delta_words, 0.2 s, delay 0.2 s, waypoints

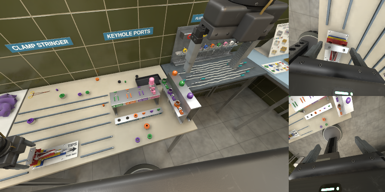R 164 169 229, 0 100 0, 99 0 14, 110. L -556 604 105, 0 100 0, -28 0 96, 88. Base. Camera 692, 0 79 61, 100 0 0

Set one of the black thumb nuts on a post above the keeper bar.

R right 0 L right 2 up 15 away 3 tipaway 0 close 29 B500500500
